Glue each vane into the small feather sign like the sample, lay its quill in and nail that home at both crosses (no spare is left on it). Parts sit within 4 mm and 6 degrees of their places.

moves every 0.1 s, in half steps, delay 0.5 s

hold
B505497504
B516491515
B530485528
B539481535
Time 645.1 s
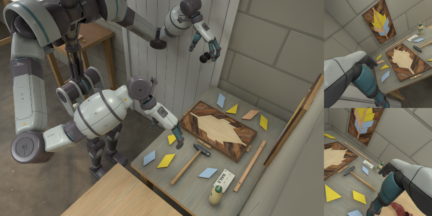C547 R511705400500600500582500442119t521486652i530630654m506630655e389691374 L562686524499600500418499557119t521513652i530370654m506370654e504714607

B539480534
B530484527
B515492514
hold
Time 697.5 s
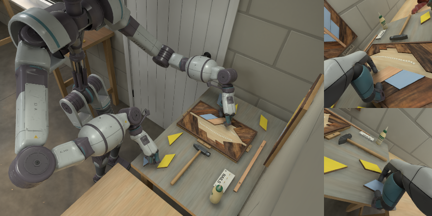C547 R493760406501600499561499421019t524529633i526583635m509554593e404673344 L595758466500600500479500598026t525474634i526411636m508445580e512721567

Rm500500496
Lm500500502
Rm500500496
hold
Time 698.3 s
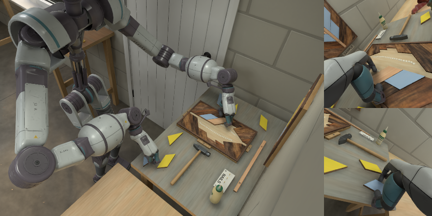C547 R493760406500600499561499421018t525530634i525584636m509554583e404673344 L595758466500600500479500598027t524475633i525409635m508445593e512721567

hold
hold
R507478504500498500500 L502480506500498500500
R519458513500494500500 L502462512500494500500
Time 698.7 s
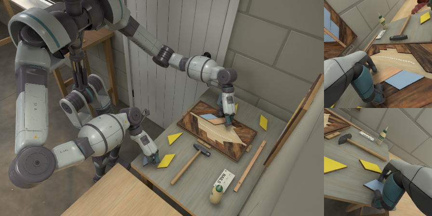C547 R493760406500600499561499421019t525530634i525584636m509555579e404673344 L594757466500600499479500598027t524475633i525409635m508445593e512721567

R548460534500484500500e543486504 L503464524500484500500
R572480552500474500500e569496515 L502488535501472502500
R587488562500470500500e582500522 L504500543500466500500
R590488565500470500500e583500525 L507498546500464500500
R590488563499470498500e581498528 L507498550500464500500
R588494564501472498500e578500531 L504502555500464500500
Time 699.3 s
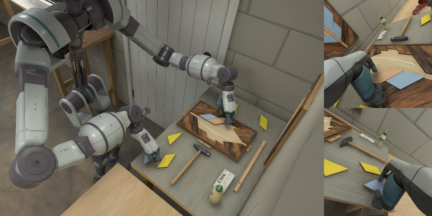C547 R496754408501600499564499423019t524530634i525584636m509555579e408671344 L595752468500600499476501597027t524475633i525409635m508445593e512720570

R588498564502476499500e577502535 L504502555500464500500
R590496563502476499500e577500540 L506500555499466498500
R589498561501472498500e570496538 L507502550502466499500
R587502560499468498500e565494535 L504506543502464499500
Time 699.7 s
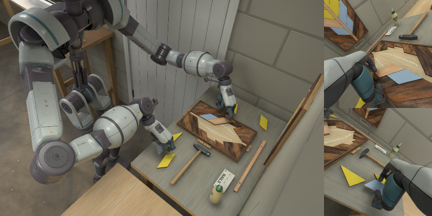C547 R515752421500600498579499439019t524530634i525584636m509555579e426671350 L596751477499600500452500588027t524475633i525409635m508445593e506723577

R585502560499464498500e563492538 L503502537500464500500
R587502560501464498500e562490540 L501504539500464500500
R587504562502466499500e561490544 L504502543502466499500
R585504560502468499500e560492547 L504504541502468499500
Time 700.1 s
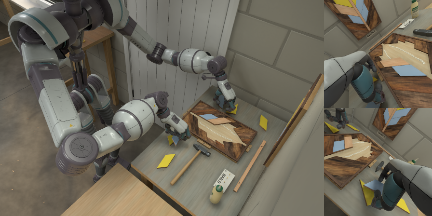C547 R533751435500600499589499455019t524530634i525584636m509555579e443671358 L597752489500600499431500572027t524475633i525409635m508445593e499726583

R571504548501474498500e547494540 L503504532502474499500
R550504533501482498500e531496528 L501506523502480499500
R525502515501490498500 L502498512
R507500504
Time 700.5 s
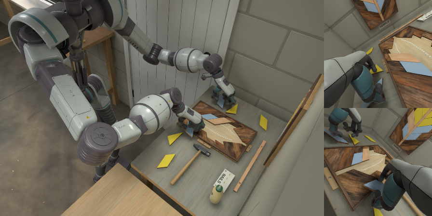C547 R552751448501600498598499479019t524530634i525584636m509555579e457668367 L597752498500600499414500551027t524475633i525409635m508445593e493730584

hold
L500502500500500500500
R500502500 L500500500
R502510499504502501500
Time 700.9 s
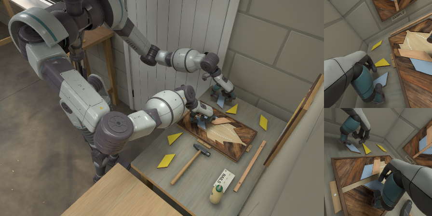C547 R565752458501600499600499496019t524530634i525584636m509555579e465667374 L598753504500600500406500535027t524475633i525409635m508445593e490731584

R501516498506502500500
R499518498
R499516498 L500504500
R498510499 L501522502
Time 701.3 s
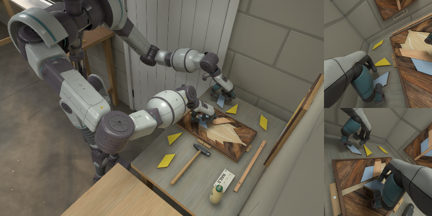C547 R565752458501600499600499497019t524530634i525584636m509555579e465667374 L598753505500600500406500535027t524475633i525409635m508445593e490731584

R496504499 L501540502
R495502497 L500542500
R498502492 L502530499
L502516499
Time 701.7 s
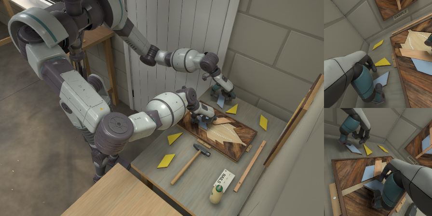C547 R565755458501600502600499496019t524530634i525584636m509555579e464670374 L598753505500600500406500535027t524475633i525409635m508445593e490732584

hold
hold
Rt500508497i502491497 Lt500498500i500502500
Rt500503499i501497499 Lt500495500i500505500
